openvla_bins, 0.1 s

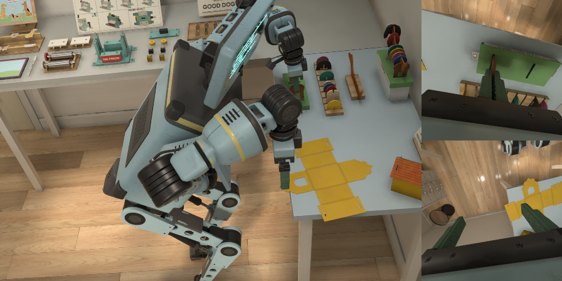R 182 65 1232, 12 69 71, 2 -72 70, 110. L 316 -198 1803, 21 68 70, 0 -71 70, 4. Base. Camera 1268, -12 -69 -71

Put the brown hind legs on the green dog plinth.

128 128 128 128 128 128 255 128 129 129 128 128 128 1 128 128 128
